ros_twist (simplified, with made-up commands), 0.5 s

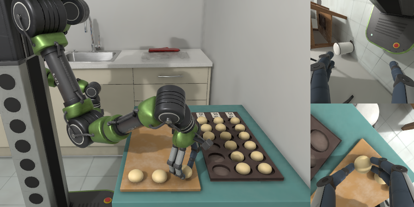R 499 -448 897, 0 0 -100, -72 -69 0, 34, tips 0 -25 144, 12 26 146, -12 26 146. L 147 129 713, 16 -63 -76, -19 74 -65, 126, tips 0 75 145, 12 -74 147, -12 -74 147. Base. Camera 383 -1051 1351, 5 93 -38, 100 -6 -2

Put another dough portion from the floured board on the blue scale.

right_twist: {linear: {x: 0.001, y: 0.184, z: 0.060}, angular: {x: 0.00, y: 0.00, z: 0.07}}
right_gripper: {position: 0.017}
right_thumb: {thumb_x: 0.000, thumb_y: 0.000, thumb_z: 0.000}
right_index: {index_x: 0.000, index_y: 0.000, index_z: 0.000}
right_middle: {middle_x: 0.000, middle_y: 0.000, middle_z: 0.000}
left_twist: {linear: {x: 0.000, y: 0.000, z: 0.000}, angular: {x: 0.00, y: 0.00, z: 0.00}}
left_gripper: {position: 0.126}
left_thumb: {thumb_x: 0.000, thumb_y: 0.000, thumb_z: 0.000}
left_index: {index_x: 0.000, index_y: 0.000, index_z: 0.000}
left_middle: {middle_x: 0.000, middle_y: 0.000, middle_z: 0.000}
cmd_vel: {linear: {x: 0.000, y: 0.000}, angular: {z: 0.000}}
